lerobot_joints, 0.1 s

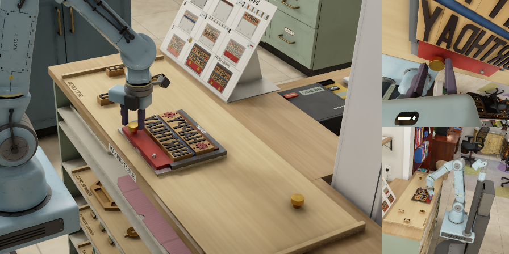R joints 4 5 -7 134 -13 48 123, 368 -62 56, -1 -2 -100, 56 -83 1, 35. Torso joints 396. Camera -199 -1320 860, 43 75 -51, 88 -48 3
{"j1.pos": 4.1, "j2.pos": 5.2, "j3.pos": -7.0, "j4.pos": 134.1, "j5.pos": -13.3, "j6.pos": 48.0, "j7.pos": 122.7, "grip.pos": 49, "t1.pos": 396.1}

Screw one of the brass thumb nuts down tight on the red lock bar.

{"j1.pos": 5.3, "j2.pos": 5.6, "j3.pos": -4.4, "j4.pos": 133.5, "j5.pos": -13.9, "j6.pos": 48.1, "j7.pos": 98.0, "grip.pos": 49, "t1.pos": 396.1}
